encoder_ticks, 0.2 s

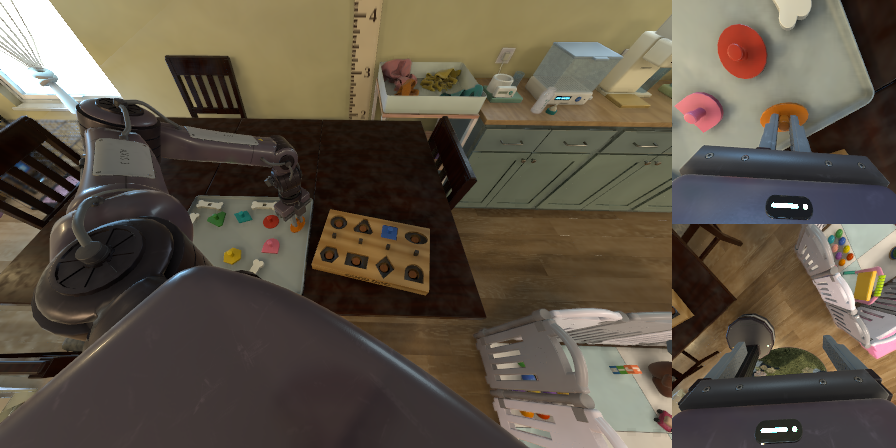R joints -15 131 8 107 -66 34 124, 431 -408 301, 0 0 -100, 0 -100 0, 110. L joints 88 72 -118 95 -60 -3 16, 414 417 28, 0 0 -100, 99 -12 0, 15. Torso joints 886. Base. Head 35 55. Camera 115 41 671, 47 33 -82, 57 -82 0
1876,3537,2141,3270,1297,2433,3453,110,3046,2865,703,3129,1371,2011,2225,15,886,0,0,2048,2443,2674

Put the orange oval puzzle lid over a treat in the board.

1875,3537,2141,3270,1297,2433,3453,110,3046,2865,703,3129,1371,2011,2225,11,886,0,0,2048,2441,2674
